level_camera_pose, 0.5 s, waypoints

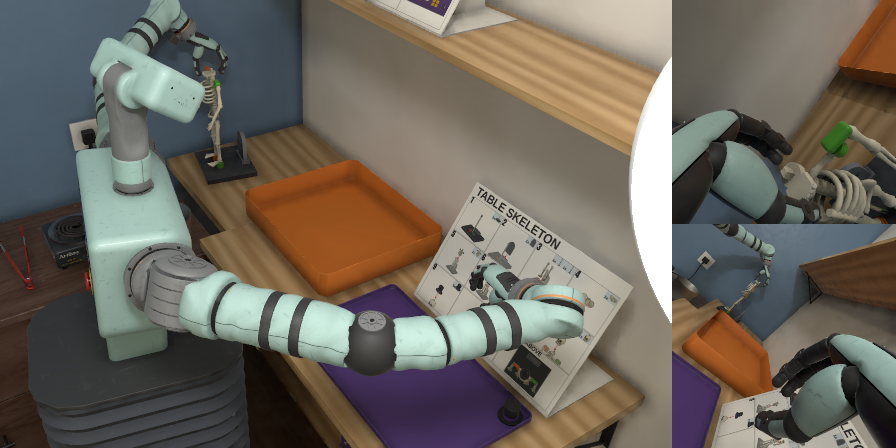R 268 796 928, -18 87 47, -31 -50 81, 25, tips 13 21 105, 17 58 105, 4 58 105. L -335 751 1810, 0 100 1, -94 1 -34, 48, tips 12 -8 105, 18 -69 106, 3 -69 105. Base. Camera 1059, 1 57 82, 100 -2 0
R567699482482587547469450581025t500500500i500500500m500500500 L416688703500600501406501466048t500500500i500500500m500500500 B500500500

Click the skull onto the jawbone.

L426687689503600500405503468064t500508500i499491500m500491500
